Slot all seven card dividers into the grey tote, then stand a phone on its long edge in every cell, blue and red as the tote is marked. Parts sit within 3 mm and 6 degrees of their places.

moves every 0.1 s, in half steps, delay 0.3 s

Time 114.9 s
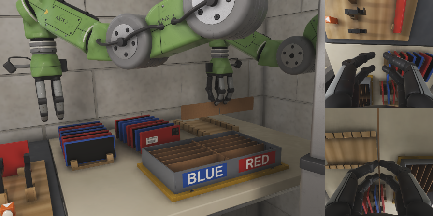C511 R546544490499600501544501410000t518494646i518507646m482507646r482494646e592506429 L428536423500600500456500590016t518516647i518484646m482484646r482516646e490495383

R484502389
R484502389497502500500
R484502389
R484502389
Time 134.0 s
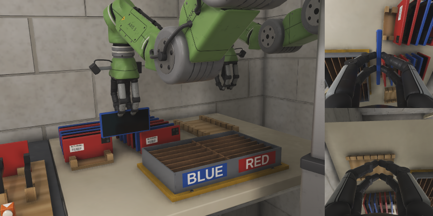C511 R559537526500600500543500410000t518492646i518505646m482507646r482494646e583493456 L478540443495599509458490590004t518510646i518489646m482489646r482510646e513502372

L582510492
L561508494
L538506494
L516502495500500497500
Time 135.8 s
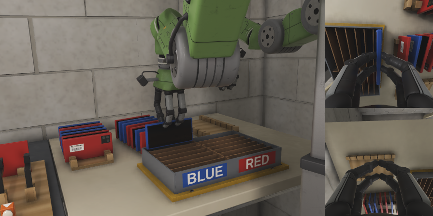C511 R559537526500600500543500410000t518492646i518505646m482507646r482494646e583493456 L502551441496600507457492590004t518510646i518489646m482489646r482510646e516505362

L501524496502500501500
L502516497
hold
hold
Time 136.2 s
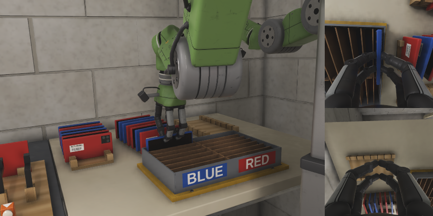C511 R559537526500600500543500410000t518492646i518505646m482507646r482494646e583493456 L502559441496600508457491590004t518509646i518489646m482489646r482510646e516507360

hold
L501500498t500490496i500516493m500516493r500484493
Lt500501500i500501500m500501500r500499500
Li500499500m500499500r500501500
Lt500501500i500499500m500499500r500501500
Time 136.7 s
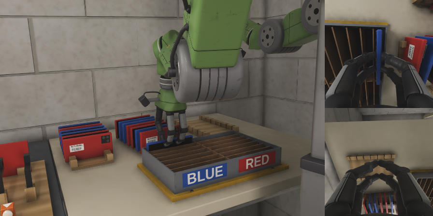C511 R559537526500600500543500410000t518492646i518505646m482507646r482494646e583493456 L502561441496599509457490590004t518510646i518489646m482489646r482510646e516508360

Lt500501499i500498499m500498499r500501499
Lt500502500r500502500
Li500498500m500498500
Lt500501500i500499500m500499500r500501500
L500498497
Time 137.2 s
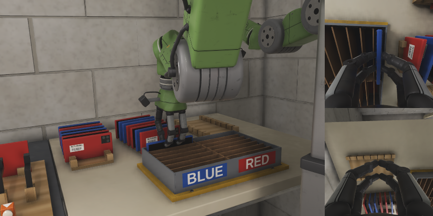C511 R559537526500600500543500410000t518492646i518505646m482507646r482494646e583493456 L502561441496599509457490590010t518513646i518487646m482487645r482513646e516508360

L498494499
L500490500
L500486500
L500478500t500501500r500501500
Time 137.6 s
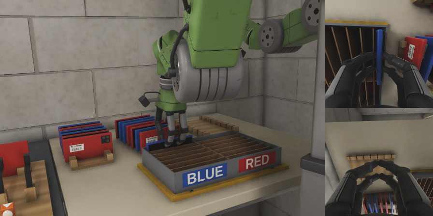C511 R559537526500600500543500410000t518492646i518505646m482507646r482494646e583493456 L502561441496599509457490590012t518514646i518486646m482486646r482514646e516508360

L498466499i500499501m500499501
L484468501t500502501r500502501
L455482506i500499501m500499501
L426492514r500501500
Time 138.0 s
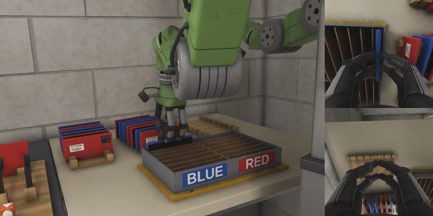C511 R559537526500600500543500410000t518492646i518505646m482507646r482494646e583493456 L502558441496599509457490590013t518514646i518486646m482486646r482514646e516507360

L409496516
L403496518502502501500
L400496518
L398494517
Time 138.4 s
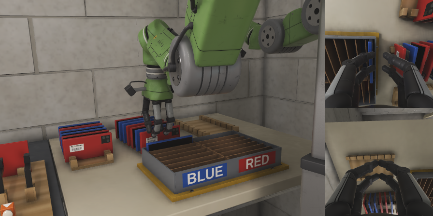C511 R559537526500600500543500410000t518492646i518505646m482507646r482494646e583493456 L489554444496600509457490590016t518516647i518484647m482484647r482515646e515507367

L399494516
L401496517
L400498518
L405500518
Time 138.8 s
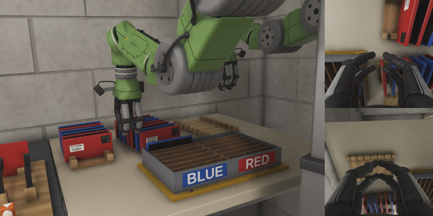C511 R559537526500600500543500410000t518492646i518505646m482507646r482494646e583493456 L468553448497599509458490590016t518516647i518484647m482484647r482516646e509507377

L416502514502502504500
L434502510
L454502507
L474500505502500501500
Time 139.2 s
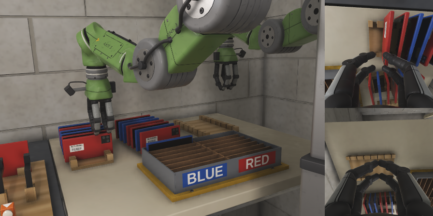C511 R559537526500600500543500410000t518492646i518505646m482507646r482494646e583493456 L448554452496599510458490590016t518516647i518484647m482484647r482516646e499506387

hold
L498498499
hold
hold
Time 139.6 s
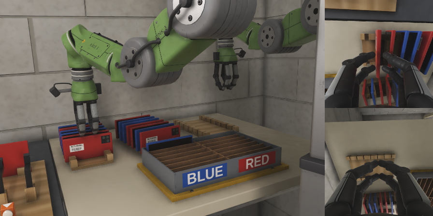C511 R559537526500600500543500410000t518492646i518505646m482507646r482494646e584493456 L441554453496599510459489590016t518516647i518484647m482484647r482516646e495505390

hold
L501510498
L503520500499500502500
L503524500
L501520498
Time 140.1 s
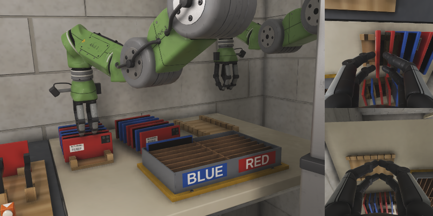C511 R559537526500600500543500410000t518492646i518505646m482507646r482494646e583493456 L441555453496599510459489590016t518516647i518484647m482484647r482516646e495505390

L500516497
L501508498
hold
hold
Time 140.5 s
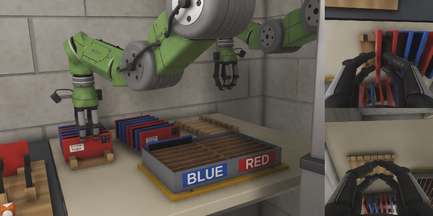C511 R559537526500600500543500410000t518492646i518505646m482507646r482494646e583493456 L441559453495599510459489590016t518516647i518484647m482484647r482516646e495507390

hold
L500500497t500494500i500505500m500505500r500496500
hold
Lt500494500i500505500m500505500r500496501
Lt500499500m500501500r500496501
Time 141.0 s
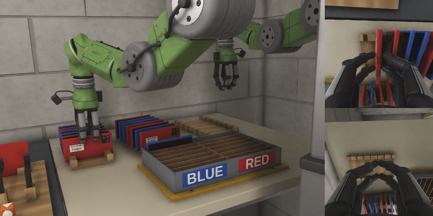C511 R559537526500600500543500410000t518492646i518505646m482507646r482494646e583493456 L441560453495599510459489590015t518516647i518484647m482485647r482515646e495507390

Lt500498499i500502499m500502499r500499500
Lt500490495i500514494m500514494r500488494
Lt500481491i500525487m500525487r500477487
Lt500476487i500532481m500532481r500469481
Rm500497498 Li500532481r500470482
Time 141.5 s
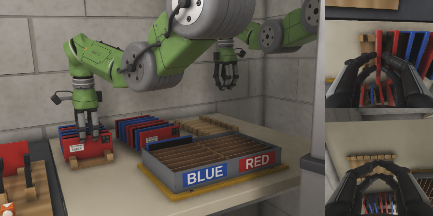C511 R559537526500600500543500410000t518492646i518505646m482507646r482494646e583493456 L441560453495599510459489590008t518512647i518488647m482488647r482512647e495507390

Lt500478488
L501488498r500471483
L501472498
L501444498
L500414500
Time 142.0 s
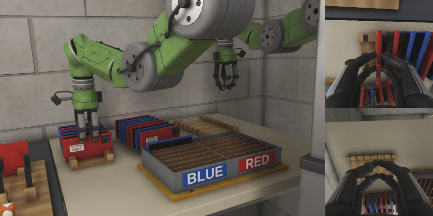C511 R559537526500600500543500410000t518492646i518505646m482507646r482494646e583493456 L441560453495599510459489590004t518509646i518489646m482490646r482510646e495507390

L522412502
L560432501
L593460501
L610480502498500499500
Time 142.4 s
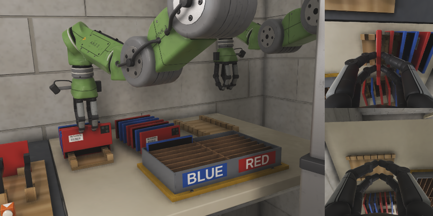C511 R559537526500600500543500410000t518492646i518505646m482507646r482494646e583493456 L441547453494599510459488590004t518509646i518489646m482490646r482510646e495502390

L617494502
L618500505498500496500
Rm500496499 L618500505
L616500504
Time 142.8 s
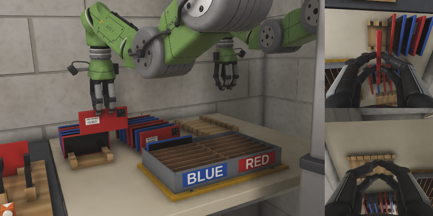C511 R559537526500600500543500410000t518492646i518505646m482507646r482494646e583493456 L460540454494599510459489590004t518509646i518489646m482490646r482510646e505501385

L617500502497498498500
L617498502
L619498503
L619500503
